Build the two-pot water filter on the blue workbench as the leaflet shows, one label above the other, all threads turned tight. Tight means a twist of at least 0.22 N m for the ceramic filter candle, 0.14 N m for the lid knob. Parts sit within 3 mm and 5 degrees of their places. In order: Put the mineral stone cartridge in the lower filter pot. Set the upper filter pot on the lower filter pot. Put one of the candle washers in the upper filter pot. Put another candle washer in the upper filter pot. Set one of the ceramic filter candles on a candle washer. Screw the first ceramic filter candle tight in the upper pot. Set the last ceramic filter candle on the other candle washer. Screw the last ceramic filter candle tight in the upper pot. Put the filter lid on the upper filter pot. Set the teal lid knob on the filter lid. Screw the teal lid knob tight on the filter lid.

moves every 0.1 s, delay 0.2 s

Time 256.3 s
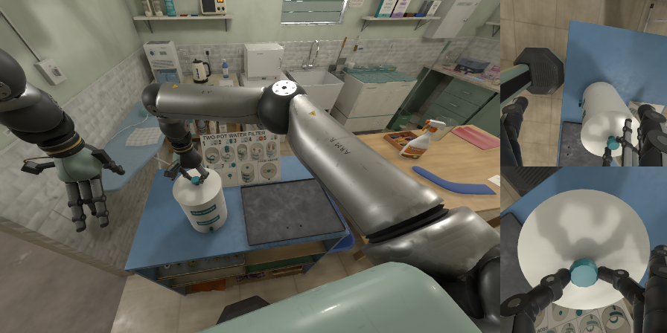C546 R449621350500600500408500539028t500476644i523584643m500522646r477582644e517539327 L407593317500600500478500598126t500575645i523397629m500426647r477397629e377506250 E484546

R501502498500542500500
R501502498500527500500
R501502498500511500500
hold
hold
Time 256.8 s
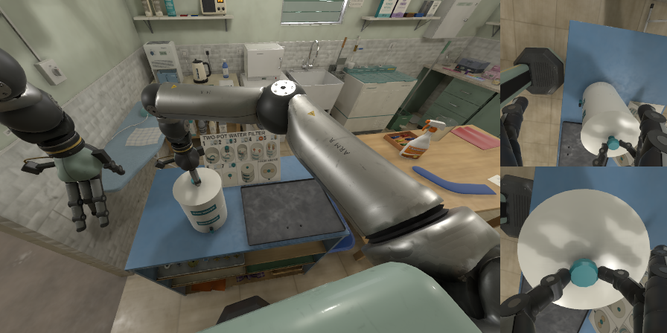C546 R449621351500600500450500587028t500477644i523584643m500523646r477582644e517539327 L407593317500600500478500598126t500575645i523397629m500426647r477397629e377506251 E484546

R501499499t500517494i500502499m500473490
Rt500502500i500501500m500497500
Rt500499500m500500501
Rm500501500
Rt500500499i500499500
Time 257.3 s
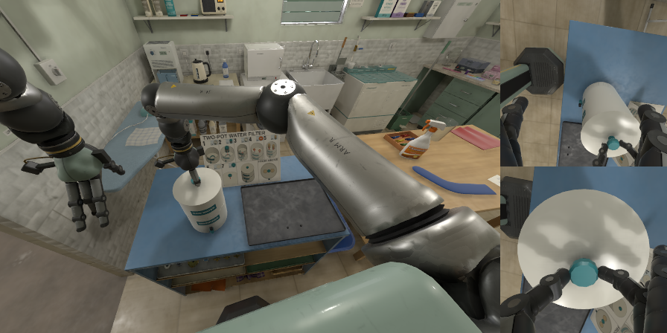C546 R449621350500600500451500587031t500475645i523585643m500524647r477582644e517539327 L407593317500600500478500598126t500575645i523397629m500426647r477397629e377506250 E484546

Rt500500499i500499501m500500499
R502500499t500496500i500504498m500504499r500504498
Rt500494500i500511493m500505499r500511493
Rt500494501i500509494m500505500r500511493
Rt500497501i500511491m500502501r500511493
R502499498500489501500r500510492e497493498
R501499497500467501500i500507494r500507494e498480495
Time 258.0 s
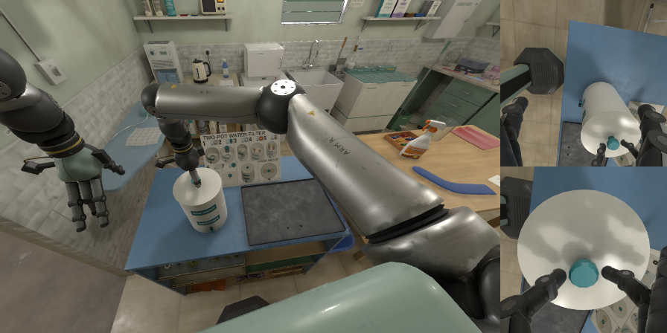C546 R449621350500600500451500587042t500469644i523592638m500529646r477590639e517539327 L407593317500600500478500598126t500575645i523397629m500426647r477397629e377506250 E484546

R501499497500450500500
R502499498500444500500i500506495r500503498
R502499499499443500500i500506495e496488494
R502499499500444500500i500504496r500504497
R501499499500444500500i500503497r500505496
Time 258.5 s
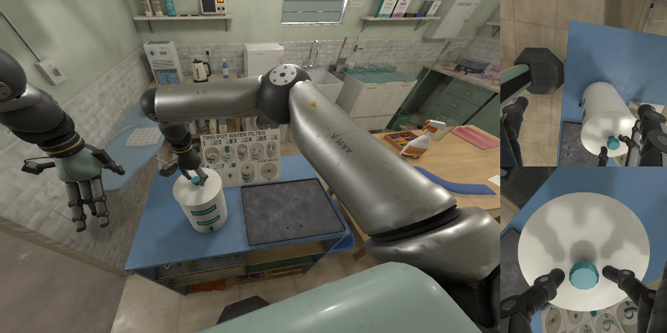C546 R449621350500600500408500539044t500468645i523598633m500530647r477597634e517532325 L407593317500600500478500598126t500575645i523397629m500426647r477397629e377506250 E484546

R502499499500444500500e494487492
R502499499500443500500
R502498499500443500500
R501499499500443500500
R502499500500444500500
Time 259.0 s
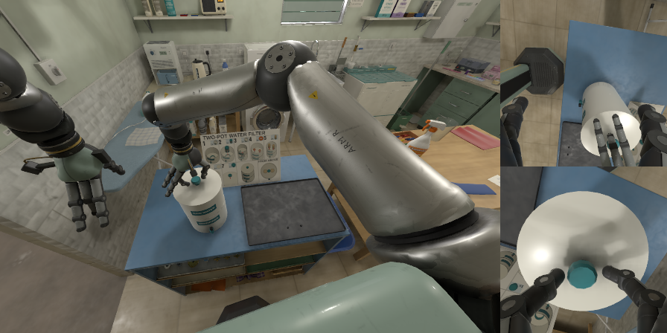C546 R449621350500600500423500436044t500468645i523602629m500530647r477602630e516523321 L407593317500600500478500598126t500575645i523397629m500426647r477397629e377506250 E484546

R502499500500444500500
R502499499500444500500e497498497
R501499499500444500500e499503501
R502500499500444500500e499502500
R502499499500444500500e498503500
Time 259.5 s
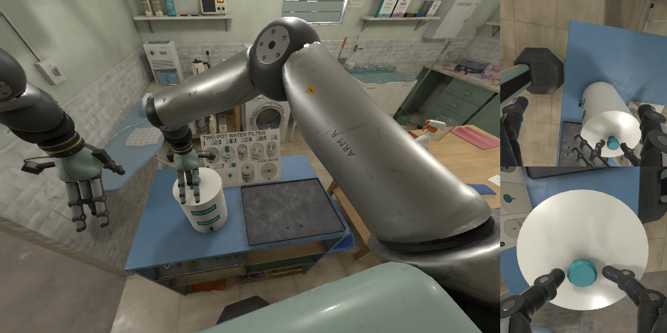C546 R449621350500600500520500402044t500468645i523603629m500530647r477603629e514517317 L407593317500600500478500598126t500575645i523397629m500426647r477397629e377506251 E484546

R501499499500443500500e498503500
R501499499500443500500e498502500
R502499499500443500500e498501499
R502499499500443500500e498502500
R501499499500443500500e498503500
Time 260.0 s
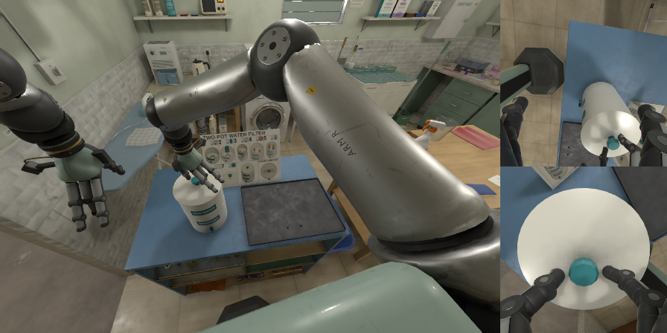C546 R449621350500600500596500472044t500468645i523603629m500530647r477603629e514518317 L407593317500600500478500598126t500575645i523397629m500426647r477397629e377506250 E484546

R501499499500444500500e498503500
R502499499500443500500e498502500
R502499499500454500500
R502499499500477500500
hold
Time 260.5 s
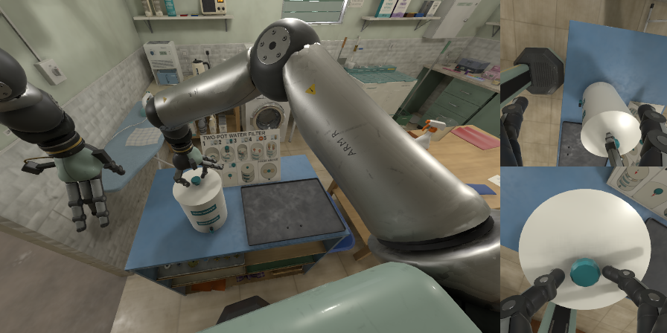C546 R449621350500600500569500572044t500468645i523603629m500530647r477603629e514518317 L407593317500600500478500598126t500575645i523397629m500426647r477397629e377506250 E484546

hold
hold
Rt500503500m500496500
Rt500507500m500493500
Rt500510500m500490500
Rt500512500
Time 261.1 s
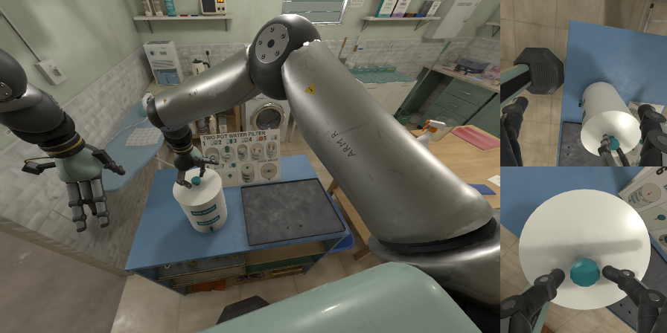C546 R449621350500600500553500585043t500469645i523603629m500529647r477603629e513517317 L407593317500600500478500598126t500575645i523397629m500426647r477397629e377506250 E484546

R502499499500504500500t500502499m500495498
R502501499500513500500t500511495i500496503m500478491r500497502
R501503499500525501500t500522490i500494505m500462481r500494505
R501505499500536501500t500529486i500494505m500455475r500494505
R501505499500542500500i500494505r500494505
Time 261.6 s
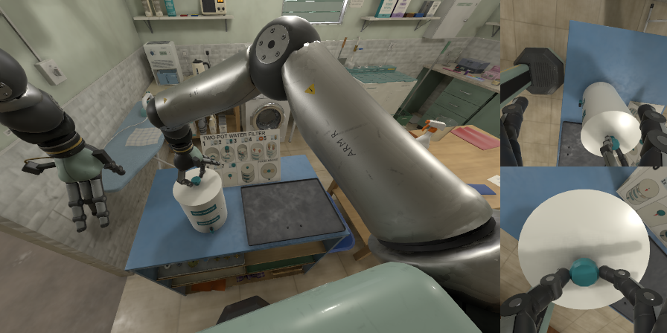C546 R449621350500600500561500579031t500475645i523602630m500524647r477602630e514517317 L407593317500600500478500598126t500575645i523397629m500426647r477397629e377506251 E484546

R501505499500545500500t500529486i500494505m500456475r500494505
R502506499500546500500i500493505r500493505
R502506499499546500500t500528487i500493504r500493504
R502506498499545500500i500493504m500456476r500494504
R502506498500545500500i500493504r500493504
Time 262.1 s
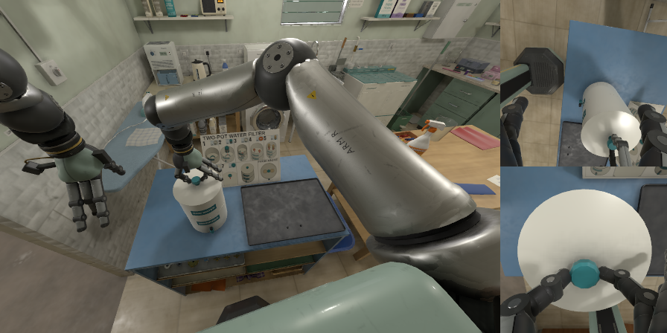C546 R448622351499600500599501513029t500477644i523592637m500523646r477593637e515524322 L407593318500600500478500598126t500575645i523397629m500426647r477397629e377506251 E484546

R502506498500545500500i500493504r500493504
R502506498499545500500i500493504r500496502
R502506497499545500500r500497501
R502506497500545500500i500497501r500497501
R502507497500546500500
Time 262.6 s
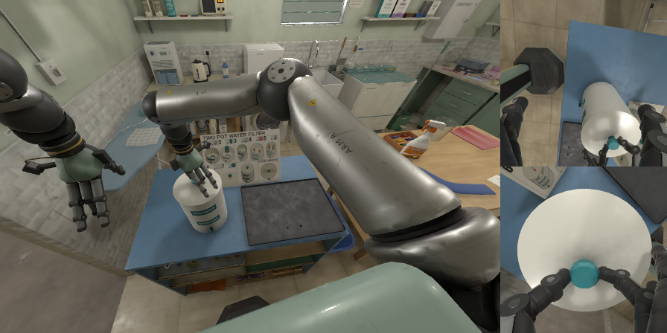C546 R448622351499600500575500433029t500477644i523581644m500523646r477583643e516531325 L407593317500600500478500598126t500575645i523397629m500426647r477397629e377506251 E484546

R502506497500546500500i500499500r500497501
R502506497500546500500
R501506497499546500500
R501506497499545500500
R501506497500546500500
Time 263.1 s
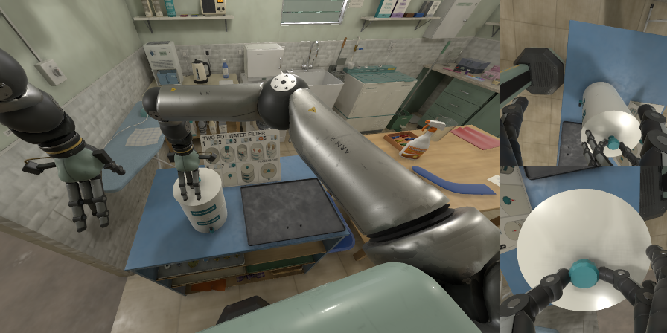C546 R449622351499600500497500400029t500477644i523578645m500523645r477578645e517537327 L407593317500600500478500598126t500575645i523397629m500426647r477397629e377506251 E484546

R501506497500546500500
R501506497499545500500
R501506497499544500500
R501506497500537500500
R501506497500525500500
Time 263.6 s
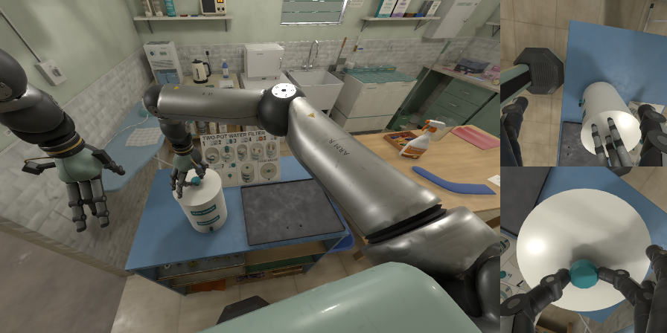C546 R448622351499600500422499437029t500476644i523578645m500523645r477578645e517541327 L407593317500600500478500598126t500575645i523397629m500426647r477397629e376506251 E484546

R501506497500518500500
R501506497499515500500
R501506497499515500500
R501506497500516500500
R501506497500516500500
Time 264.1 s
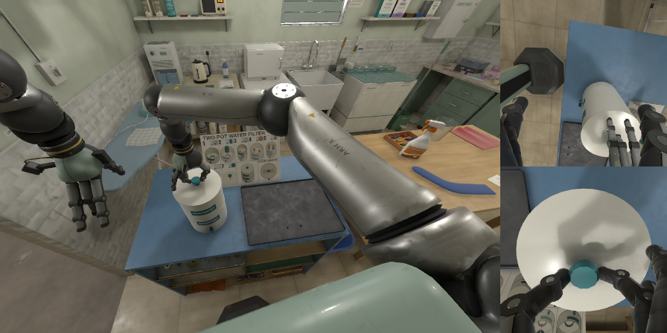C546 R449622351499600500402499481029t500477644i523578645m500523645r477578645e517541327 L407593317500600500478500598126t500575645i523397629m500426647r477397629e376506251 E484546

R501507497499516500500
R501506497499515500500
R500506497500515500500
R500506497500516500500
R501506497500516500500
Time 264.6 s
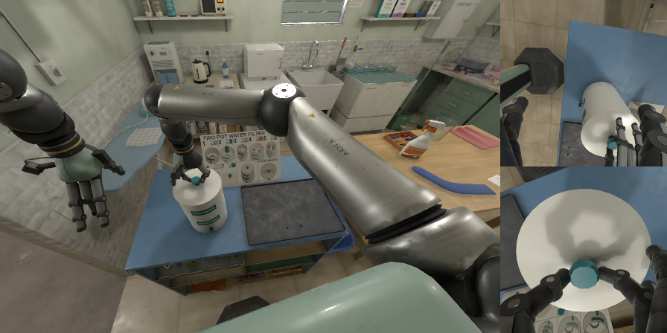C546 R449622351499600500401499511029t500477644i523578645m500523645r477578645e517541328 L407593317500600500478500598126t500575645i523397629m500426647r477397629e376506251 E484546

R501506497499513500500
R500506497499508500500
R500506497500506500500
R501499499500498500500
hold
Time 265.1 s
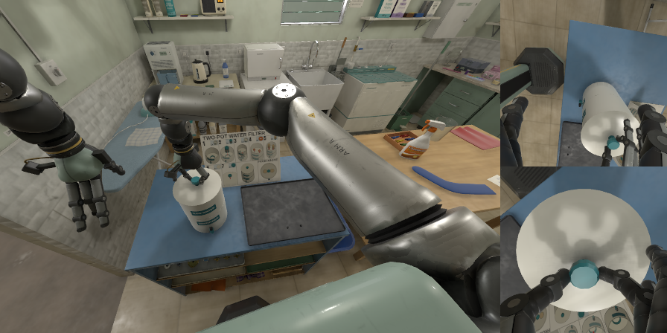C546 R449622351499600500406499535028t500477644i523578645m500523645r477578645e517541327 L407593317500600500478500598126t500575645i523397629m500426647r477397629e376506251 E484546

hold
hold
hold
Rt500515495m500476491
R502499499t500499500m500499500
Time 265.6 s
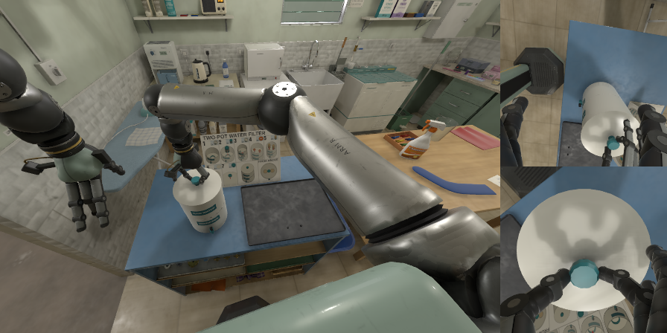C546 R449622351499600500406500533029t500477644i523578645m500523646r477578645e518540327 L407593317500600500478500598126t500575645i523397629m500426647r477397629e377506250 E484546

R502498499m500500501e495494497
R502496499m500501500e495489496
R502489499t500500499e497487496
R503483499m500500499e499485496
R511483498t500496500i500502499m500504500r500502499e507482499
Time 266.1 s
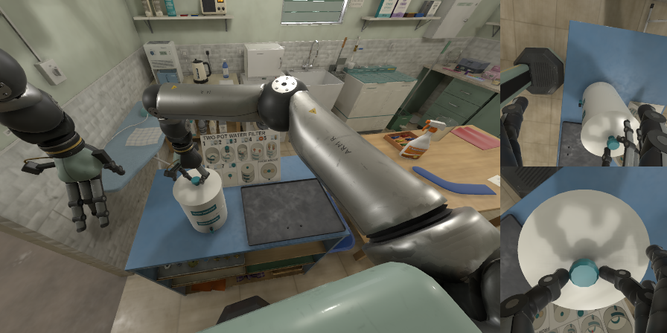C546 R449621350500600499406500533034t500474644i523578645m500526647r477578645e518537327 L407593317500600500478500598126t500575645i523397629m500426647r477397629e377506250 E484546

R521485498t500491501i500512494m500508500r500512494e518480503
R532481498t500487501i500514492m500511500r500517491e530473504
R541477497t500486501i500514492m500512500r500514492e537465501
R543475496i500513491r500512491e538463497
R538478496i500510492r500508493e532470495
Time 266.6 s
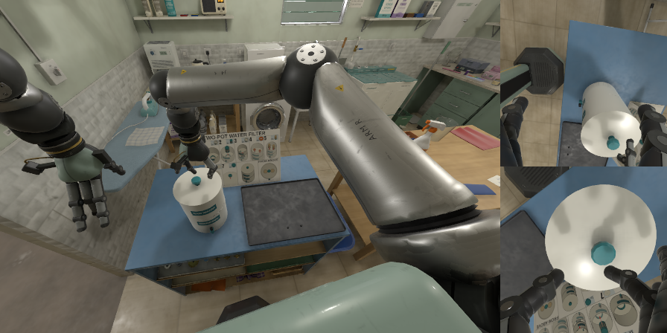C546 R459611350499600500405499533050t500466644i523589639m500534646r477591638e527526327 L408593317500600500478500598126t500575645i523397629m500426647r477397629e377506250 E484546

R528483497r500507494e522481496
R517490498i500504496e513491498
R508496500i500504496
Ri500504496
R501499499
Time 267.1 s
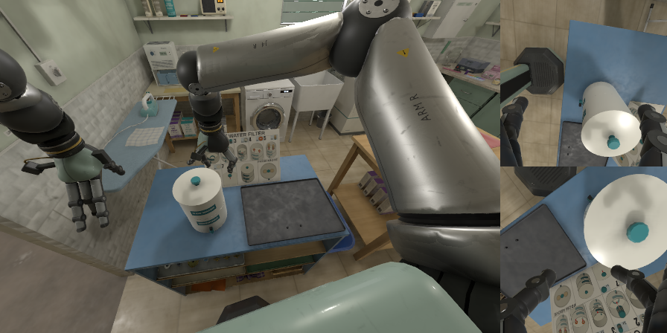C546 R474602349499600500405499533064t500458645i523598633m500540646r477602630e543511326 L407593317500600500478500598126t500575645i523397629m500426647r477397629e376506251 E484546

hold
hold
Ri500504496
hold
hold
